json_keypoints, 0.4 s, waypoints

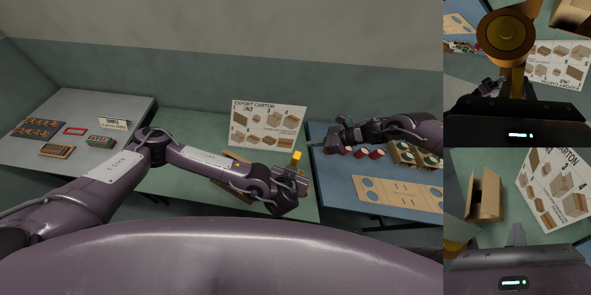R 491 -377 308, 30 54 -79, 87 -48 0, 0. L 353 -253 344, 65 -51 -56, 49 85 -20, 22. Base. Camera 124 -5 845, 54 2 -84, 2 -100 0
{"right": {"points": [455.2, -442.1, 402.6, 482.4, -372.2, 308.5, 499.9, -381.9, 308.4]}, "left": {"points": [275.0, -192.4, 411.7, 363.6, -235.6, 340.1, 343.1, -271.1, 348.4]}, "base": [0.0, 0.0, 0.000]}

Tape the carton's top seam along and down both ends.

{"right": {"points": [497.9, -364.2, 373.7, 501.4, -285.8, 281.2, 535.2, -295.1, 281.3]}, "left": {"points": [276.3, -194.7, 334.4, 361.4, -243.4, 264.5, 351.4, -260.5, 267.1]}, "base": [0.1, 0.1, 0.000]}
